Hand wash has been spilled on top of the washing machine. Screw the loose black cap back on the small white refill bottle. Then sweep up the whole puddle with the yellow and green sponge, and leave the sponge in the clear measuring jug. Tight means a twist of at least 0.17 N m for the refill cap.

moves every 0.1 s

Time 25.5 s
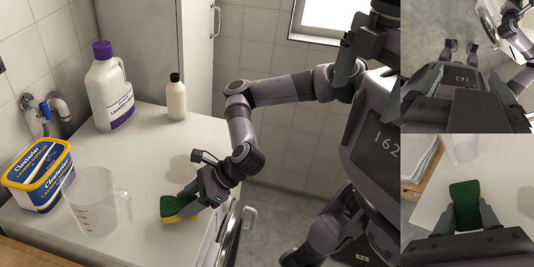C542 R487673382430571494491500600046e528640455 L562578360499600500457500590094e613544313

R512502552500508500500
R512503550500508500500
R510504543500507500500
R509506536501506500500e514487528
R506510525501504500500
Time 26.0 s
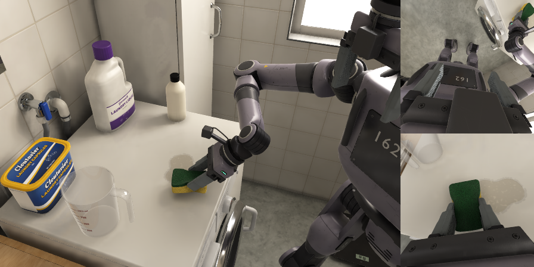C542 R493675405429571502503500600046e536635475 L562578360499600500457500590094e613544313

R503515515
R501517506500501499500
R500515502
R500509500
hold
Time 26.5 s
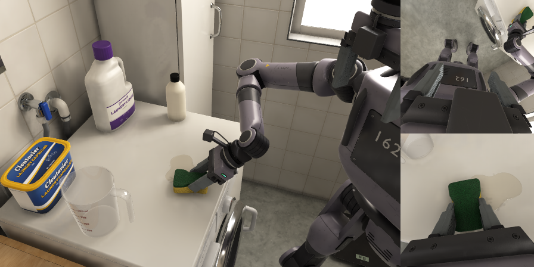C542 R493681407429571503504500600047e539635477 L562578360499600500457500590094e613544313

hold
hold
hold
R500503505
R501502511
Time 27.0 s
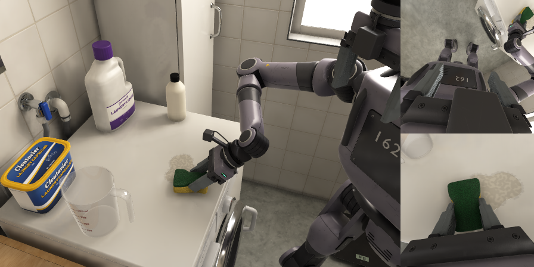C542 R493681408429571503504500600047e539635478 L562578359499600500457500590094e613544313

R501502515
R501502515
R500502515
R500502515
R500503515
